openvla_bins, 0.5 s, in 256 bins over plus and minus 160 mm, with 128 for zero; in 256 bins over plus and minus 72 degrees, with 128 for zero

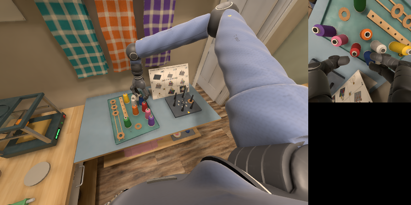R -108 -50 843, 1 68 73, -80 -43 41, 51, tips 0 -37 161, 15 36 163, -15 36 163. Base. Camera 763, 0 -68 -73

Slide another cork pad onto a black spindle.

38 159 134 128 136 136 85 128 128 128 128 128 128 128 128 128 128 128 128
